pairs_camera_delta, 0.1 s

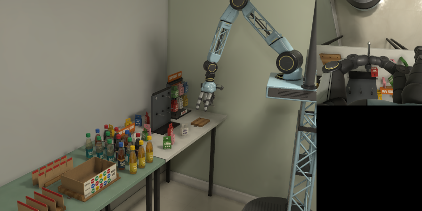R 354 -1 2648, 0 95 31, -54 26 -80, 0, tips 0 -14 158, 30 116 164, 0 8 160, -30 116 164. Base. Camera 1901, 0 -95 -31

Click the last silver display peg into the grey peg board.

position x=-1 y=+0 z=+1 rotation rx=-0.1 ry=+0.0 rz=-0.1 grip=+1 thumb thumb_x=+0 thumb_y=+3 thumb_z=-1 index index_x=+0 index_y=+0 index_z=+0 middle middle_x=+0 middle_y=-5 middle_z=-2 ring ring_x=+0 ring_y=+0 ring_z=+0 | base forward=+47 left=+0 turn_left=-0.1
